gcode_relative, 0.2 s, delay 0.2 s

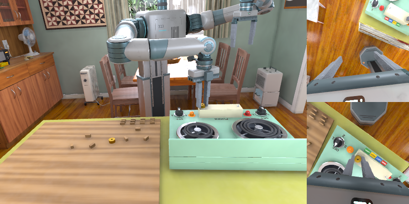R 603 -124 119, 1 0 -100, 9 100 0, 27. L 459 263 329, 0 0 -100, 0 -100 0, 128. Base. Camera 1249 -692 507, -82 41 -40, 47 88 -5

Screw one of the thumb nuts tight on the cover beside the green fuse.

T1 G91 G1 X0.0 Y0.0 Z0.0 A0.1 B0.1 C-22.1 S21.5
